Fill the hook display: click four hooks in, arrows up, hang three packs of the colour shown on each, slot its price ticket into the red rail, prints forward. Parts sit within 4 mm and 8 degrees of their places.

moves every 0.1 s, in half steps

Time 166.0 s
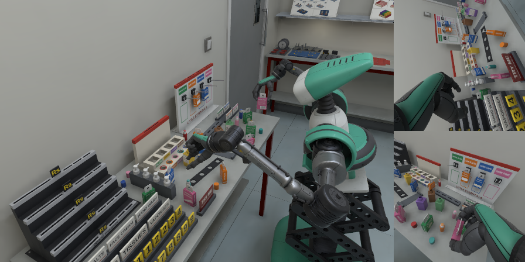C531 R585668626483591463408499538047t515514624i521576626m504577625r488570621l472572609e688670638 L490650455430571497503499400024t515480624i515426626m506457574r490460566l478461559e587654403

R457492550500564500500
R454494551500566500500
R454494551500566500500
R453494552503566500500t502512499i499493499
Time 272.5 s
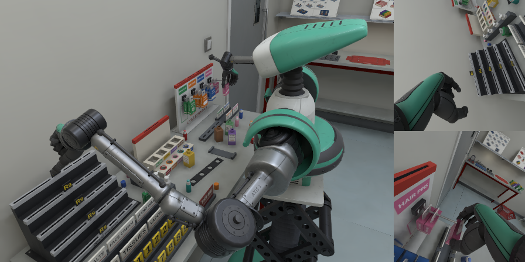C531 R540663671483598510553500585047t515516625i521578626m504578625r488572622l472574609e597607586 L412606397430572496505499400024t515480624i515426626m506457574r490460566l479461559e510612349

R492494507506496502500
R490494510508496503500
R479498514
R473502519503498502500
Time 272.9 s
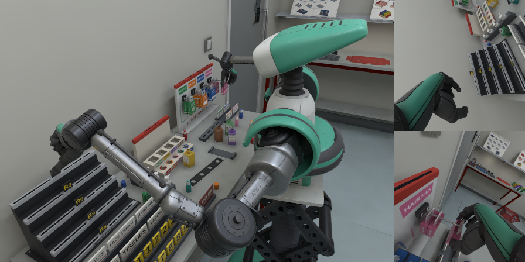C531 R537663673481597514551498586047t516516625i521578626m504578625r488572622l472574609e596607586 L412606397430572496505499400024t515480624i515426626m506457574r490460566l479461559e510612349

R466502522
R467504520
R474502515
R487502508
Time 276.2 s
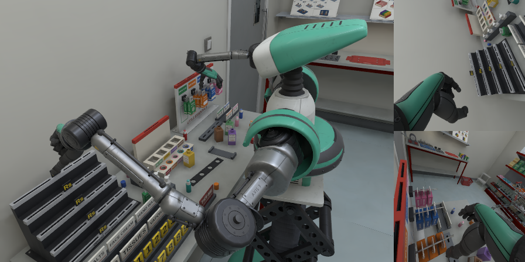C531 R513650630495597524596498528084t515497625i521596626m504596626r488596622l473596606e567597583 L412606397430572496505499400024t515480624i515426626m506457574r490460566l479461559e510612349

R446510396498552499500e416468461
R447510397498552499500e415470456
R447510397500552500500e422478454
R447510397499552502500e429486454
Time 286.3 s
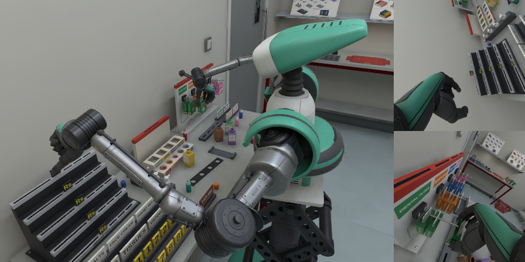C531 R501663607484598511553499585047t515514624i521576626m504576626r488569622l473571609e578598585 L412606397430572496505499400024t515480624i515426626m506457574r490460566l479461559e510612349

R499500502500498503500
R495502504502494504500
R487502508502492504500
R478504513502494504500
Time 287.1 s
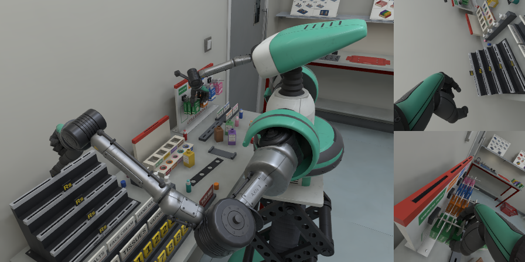C531 R493665612481597511548499588047t515514624i521576626m504576626r488569622l473571609e573598584 L412606397430572496505499400024t515480624i515426626m506457574r490460566l479461559e510612349

R494500505
R499502502e500512503
R501504498
R501504498
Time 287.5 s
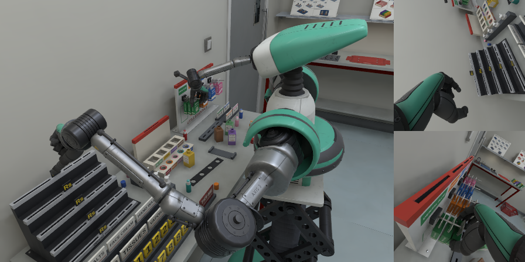C531 R492665613480597511548499588047t515514624i521576626m504576626r488569622l473571609e572600585 L412606397430572496505499400024t515480624i515426626m506457574r490460566l479461559e510612349

hold
hold
hold
R500502500t500506499i500496499m500497499
Rt500499500i500499500m500499500
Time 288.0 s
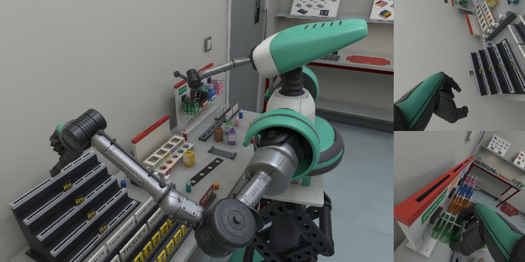C531 R492665612480597512548499588047t515513624i521576626m504576626r488569622l473571609e572600585 L412606397430572496505499400024t515480624i515426626m506457574r490460566l479461559e510612349

R500502500i500501500m500501500r500501500l500501500
Rt500499500i500502500m500502500r500502500l500502500
Rt500499500i500503500m500503500r500503500l500503500
Rt500498500i500503500m500503500r500504500l500504500
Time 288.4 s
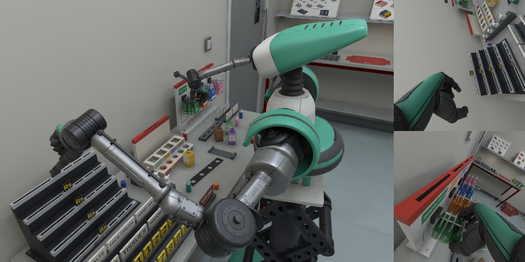C531 R492666612480597512548499588052t515511624i521578626m504578626r488572622l472573609e572600585 L412606397430572496505499400024t515480624i515426626m506457574r490460566l479461559e510612349

R503492500t500493500i500509500m500509500r500513500l500513500
R504478498t500494500i500509500m500509500r500516500l501513501
R508458496t500497500l500512500
R510442493i500502500
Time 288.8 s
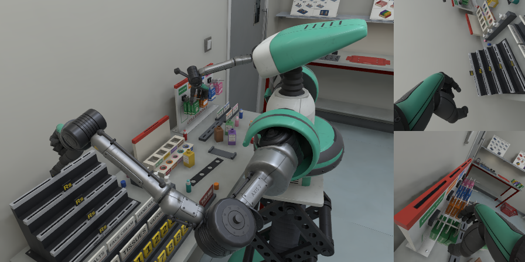C531 R493660612480597512548499588067t515506624i521587626m503587626r488587622l473589609e574599585 L412606397430572496505499400024t515480624i515426626m506457574r490460566l479461559e510612349

R514432491
R514432491
R510446493
R505466496
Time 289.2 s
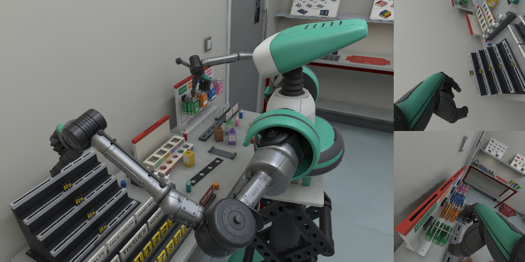C531 R496648610480597512548499588067t515506624i521587626m503587626r488588622l472589609e578597585 L412606397430572496505499400024t515480624i515426626m506457574r490460566l479461559e510612349

R501484498
hold
hold
hold
B500498499
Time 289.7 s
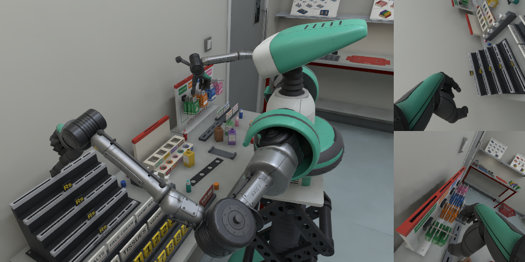C531 R496646610480597512548499588067t515506624i521587626m503587626r488588622l472589609e578596585 L412606397430572496505499400024t515480624i515426626m506457574r490460566l479461559e510612349

B499492497
R502500501 B498484493
B497475490
B496467486
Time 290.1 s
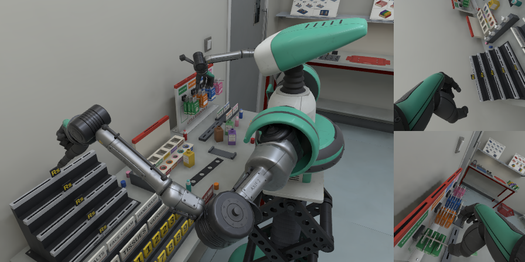C531 R502646618481597513550499587067t515506624i521587626m503587626r488588622l472589609e583596590 L413606406430572498503500400024t515480624i515426626m506457574r490460566l479461559e510612355

B495459483
B494453480
B494449479
B493446477
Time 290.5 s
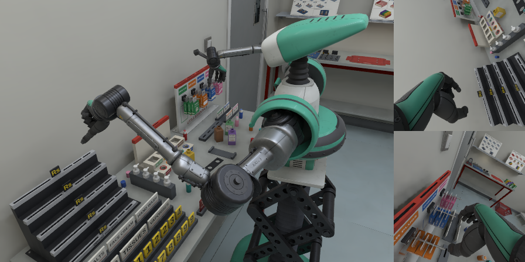C531 R518646637481597513554499584067t515506624i521587626m503587626r488588622l472589609e599596606 L419606431430572501498499400024t515480624i515426626m506457574r490460566l479461559e513612376

B493445476
B493444476
B493445477
B493448478
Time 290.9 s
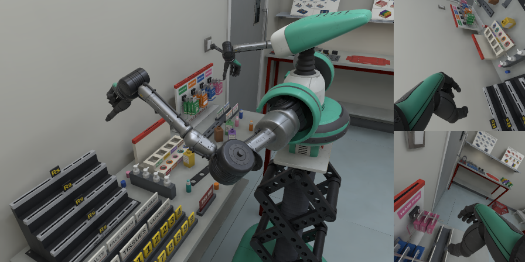C531 R544647665482597514561499580067t515506624i521587626m503587626r488588622l472589609e619596625 L430606466430572506490499400024t515480624i515426626m506457574r490460566l479461559e518612401

B494452480
B495457482
B496464485
B496472488
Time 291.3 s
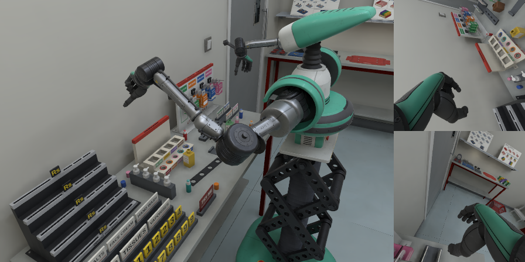C531 R563647682483597515564500576067t515506624i521587626m503587626r488588622l472589609e637596639 L438605489431571509485499401024t515480624i515426626m506457574r490460566l479461559e524612420

B498480491
B499488495
hold
hold
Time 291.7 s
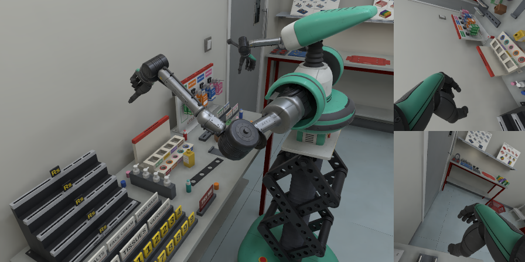C531 R567647685483597515565500576067t515506624i521587626m503587626r488588622l472589609e642596643 L440606495431571510484499401024t515480624i515426626m506457574r490460566l479461559e526612426

hold
hold
hold
hold
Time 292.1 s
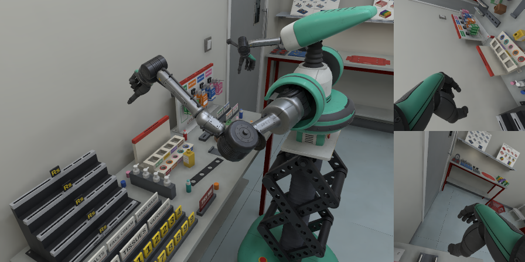C531 R567646685483597516565499576067t515506624i521587626m503587626r488588622l472589609e642596643 L440606494431572511484499401024t515480624i515426626m506457574r490460566l479461559e525612426

hold
hold
hold
Ri500501500
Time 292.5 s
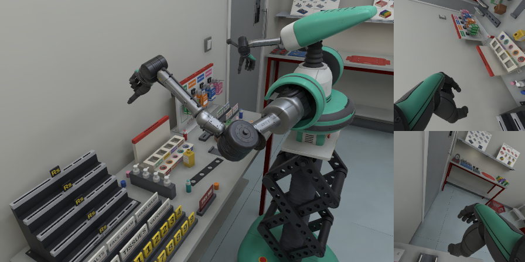C531 R567646685483597516565499576067t515506624i521587626m503587626r488588622l472589609e642596643 L440606494431572511484499401024t515480624i515426626m506457574r490460566l479461559e526612426

Rt500496501i501505501m501503500r500494499
Rt500490500i502511500m501508500r500476492l502484502
Rt500485499i502512499m502514500r502456470l506458490
Rt500486498i502512498m502515500r502461453l507451466
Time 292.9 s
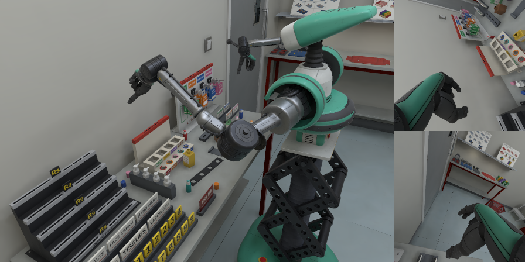C531 R567647685483597515565499576091t515493624i523600626m505599626r488551602l476557606e642596643 L440606494431572511484499401024t515480624i515426626m506457574r490460566l479461559e526612426

Rm502511499r502479455l504469451
Ri501504499r501496475l501492463
Rl500501485
Rr500500498
R500502497500498500500t500505501i500492501m500495500r500500499l500501497
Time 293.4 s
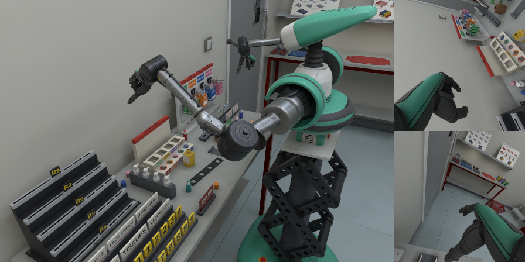C531 R567646685483597516565499576096t515488623i524605624m507606625r490540567l479538562e642596643 L440606494431572511484499401024t515480624i515426626m506457574r490460566l479461559e526612426

R496504492500492500500t500510501i500487501m500489500l500501497
R491510486500482500500t500511501i500486500m500487500
R485520476500468500500t501513500i500488500m500488500
R483528467497456500500t500512500i500488500m500488500
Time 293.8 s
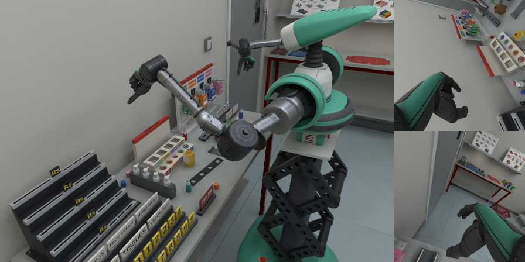C531 R565649682482597514555499583076t515500624i524589625m507593625r490540566l478539560e644598643 L440606494431572511484499401024t515480624i515426626m506457574r490460566l479461559e526612426

R477534457497446500500t500513500i500487500m500488500
R474536455499442502500t500513500i500488500m500488500
R472536454499440502500t500512500i500488500m500488500
R472536454499440502500t500510500i500495500m500488500
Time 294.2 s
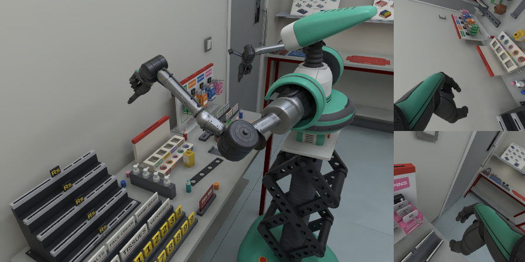C531 R560656673478598505518499598045t515516624i524574625m506578625r490540566l478539560e651601643 L440606494431572511484499401024t515480624i515426626m506457574r490460566l479461559e526612426

R472536454497440500500t500509500i500495500m500495500
R471536453497440500500t500502500i500497500m500495500
R471536453499440502500t500503500m500497500
R472536454499438502500t500501500m500498500
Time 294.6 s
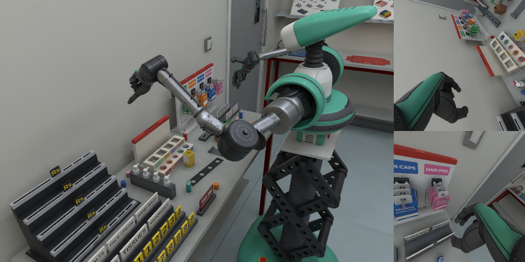C531 R554664662479598495475500597032t515523624i524569625m506570625r490540566l478539560e655605642 L440606494431572511484499401024t515480624i515426626m506457574r490460566l479461559e526612426

R472536454499438502500t501507499i500497499m500497499r500500498l500500499
R472536454499440502500t501500500i500499500m499500500r500500499l501500500e498500503
R469536454500440500500t500503500i500498500m500498500
R470536457500444500500t500499501i500502501m500500501r500500501l500500501
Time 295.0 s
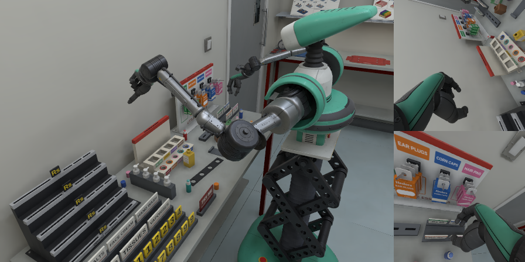C531 R548671652484598487436499577027t516526624i524567625m506568625r490540565l479539559e655605642 L440606494431572511484499401024t515480624i515426626m506457574r490460566l479461559e526611426

R475544461497450500500
R480548470497460500500m500501500
R489556479499474502500
R494558488500486500500
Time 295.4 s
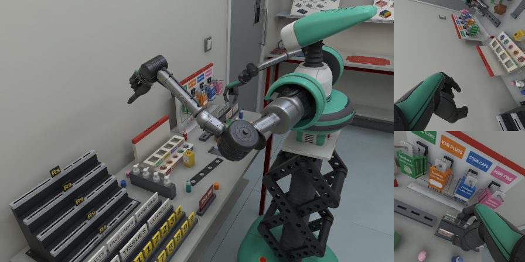C531 R544681645489598483416500555028t515526625i524568626m506568625r490540566l478539560e650606643 L440606494431572511484499401024t515480624i515426626m506457574r490460566l479461559e526611426

R500556497500494500500
R500546500
R502532501
R500518500
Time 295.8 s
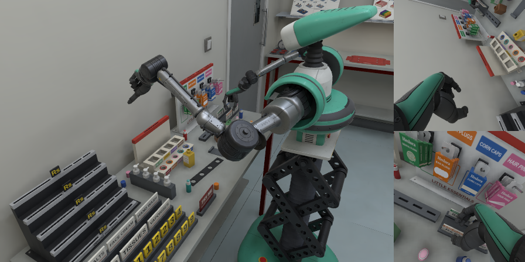C531 R543691645490598482415500552028t515526625i524568626m506568625r490540566l478539560e647608644 L440606494431572511484499401024t515480624i515426626m506457574r490460566l479461559e526611426

hold
hold
hold
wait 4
R499502502t500507499i500494499m500495500
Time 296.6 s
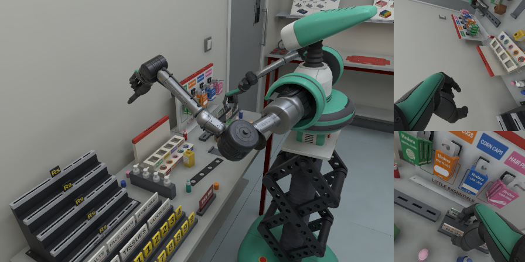C531 R543692645489598482415500552028t515526625i524568626m506568625r490540566l478539560e646608644 L440606494431572511484499401024t515480624i515426626m506457574r490460566l479461559e526611426

R498508503502498501500
R494514505i500494500m500495500
R494520505503498500500t500503500i500496500m500495500
R496522505t500502500i500496500m500495500
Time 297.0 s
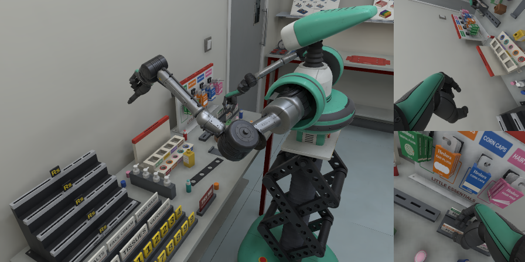C531 R542695646489598483414499551015t515532624i524562625m506562625r490540566l478539560e644609644 L440606494431572511484499401024t515480624i515426626m506457574r490460566l479461559e526611426

R499522502t500503500i500495500m500495500
R499516502t499503500i500495500m500495500
R500510500t499504500i500495500m500495500
R500504500t500504500i500495500m500495500
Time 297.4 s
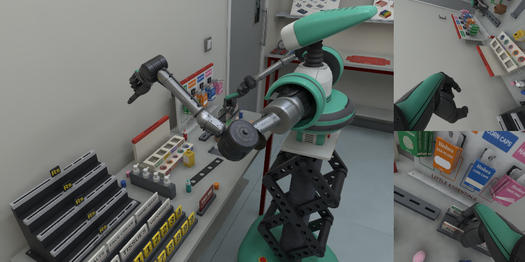C531 R542699646490598484414499551004t515536624i524555625m506555625r490540566l478539560e643610644 L440606494431572511484499401024t515480624i515426626m506457574r490460566l479461559e526611426

Rt500504500i500495500m500495500
Rt500501500i500497500m500499500
R500500500t501505499i499498499m500498499r500500499l501500499
Rt501510496i498497498m500496497r500500497l501500497
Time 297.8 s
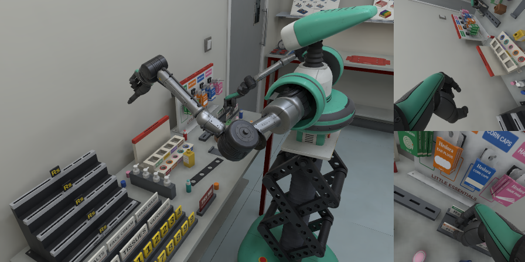C531 R542699646489598484414499551001t515537625i524553626m506553626r490540566l479539559e643610644 L440606494431572511484499401024t515480624i515426626m506457574r490460566l479461559e526611426

Rt502513495i498496498m499495497
Ri499495498r500500497l501500497
Rt501512496i499493498m499493497r500500497l501501497
hold
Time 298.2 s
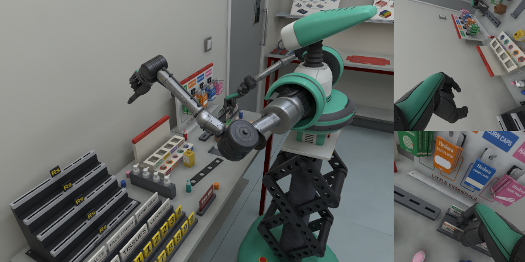C531 R542699646489598484414499551000t515539624i524553626m506553625r490540562l479540555e643610644 L440606494431572511484499401024t515480624i515426626m506457574r490460566l479461559e526611426

R500496500r500500497l500500498
R500492500r500500497l500500498e508508499
R501484498
R504474498m500494497r500501497l500501498
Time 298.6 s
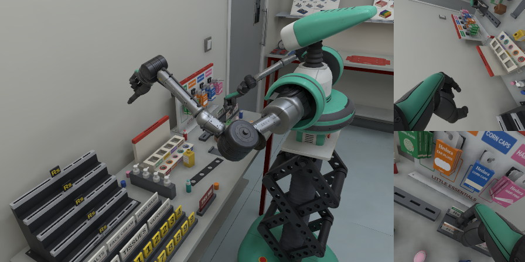C531 R542697646489598484414499551000t515538624i524552626m506553625r490540559l479540553e644611644 L440606494431572511484499401024t515480624i515426626m506457574r490460566l479461559e526612426

R501454498502500501500
R501436496
R499418492503500502500r499501499l500501499
R495406486505500504500
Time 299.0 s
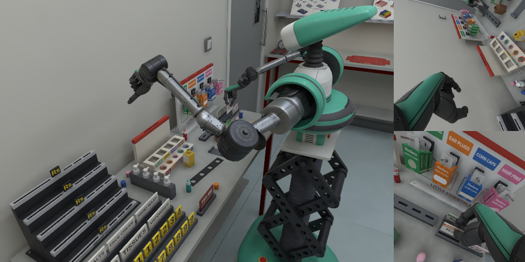C531 R542685645488598485414497551000t515538624i524552626m507553625r490541557l478541552e649609643 L440606494431572511484499401024t515480624i515426626m506457574r490460566l479461559e526612426

R486398482508500503500
R477398477509500504500r500502499
R467402470511500506500
R462406464511500506500
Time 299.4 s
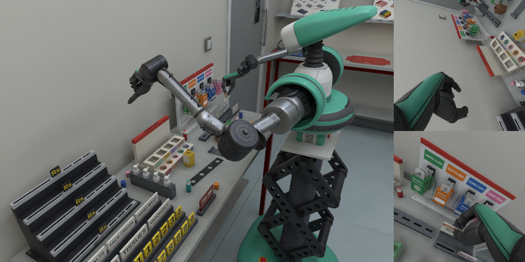C531 R537662640484598493415490551000t515538624i524552626m507553625r490543556l478541551e651605643 L440606494431572511484499401024t515480624i515426626m506457574r490460566l479461559e526612426

R457408460512502504500
R456410459511502506500e455464503 Le500502500
R453414459511502506500
R451420458511500506500
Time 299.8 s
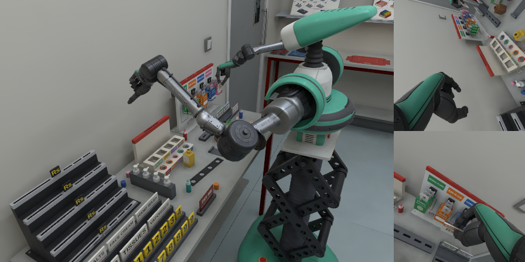C531 R528643631480598501416482551000t515538624i524552626m507553625r490543556l478541551e642599643 L440606494431572511484499401024t515480624i515426626m506457574r490460566l479461559e525612426

R447434464511500506500
R443446476509500504500
R436452494508500503500
R432454514
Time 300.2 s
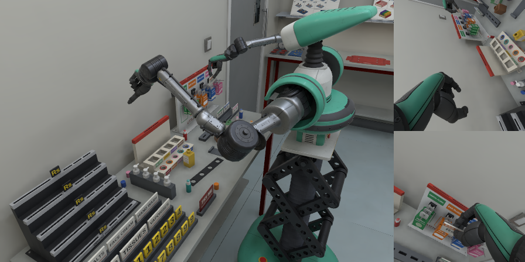C531 R515632627477597506417477550000t515538624i524552626m507553625r490543556l478541551e629593642 L440606494431572511484499401024t515480624i515426626m506457574r490460566l479461559e526612426

R426448532e441474485
R427446543e443472482
R432456544
R437474540
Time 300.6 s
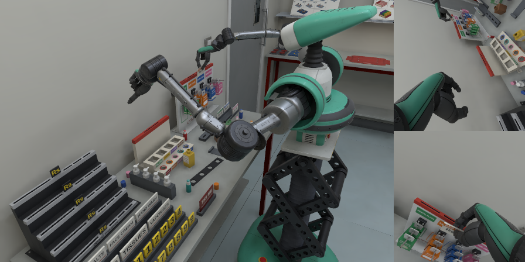C531 R501622635477597506416477550000t515538624i524552626m507553625r490543556l478541551e617587639 L440606494431572511484499401024t515480624i515426626m506457574r490460566l479461559e525612426

R448496536
R458510529
R473514519
R484510511
